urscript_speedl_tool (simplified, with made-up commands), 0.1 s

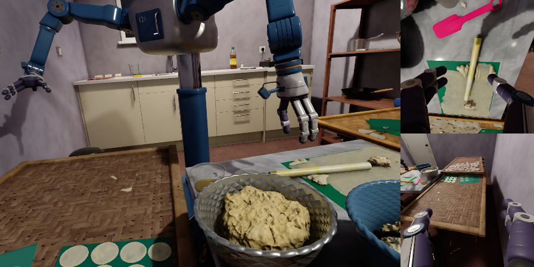R -718 73 976, 36 37 -86, -93 3 -38, 126, tips 0 -75 146, 12 74 147, -12 74 147. L 233 184 573, 15 99 -5, -16 7 98, 75, tips 0 47 146, 12 -45 147, -12 -45 147. Camera 321, -2 29 96, 100 6 0

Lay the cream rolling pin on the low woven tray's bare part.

right: speedl(in_tool([0.000, 0.000, 0.000, 0.00, 0.00, 0.00]), a=5)
right: rq_move(0)
right: set_thumb([0.000, 0.000, 0.000])
right: set_index([0.000, 0.000, 0.000])
right: set_middle([0.000, 0.000, 0.000])
left: speedl(in_tool([-0.143, 0.030, 0.092, 0.07, -0.40, 0.11]), a=5)
left: rq_move(102)
left: set_thumb([0.000, 0.000, 0.000])
left: set_index([0.000, 0.000, 0.000])
left: set_middle([0.000, 0.000, 0.000])
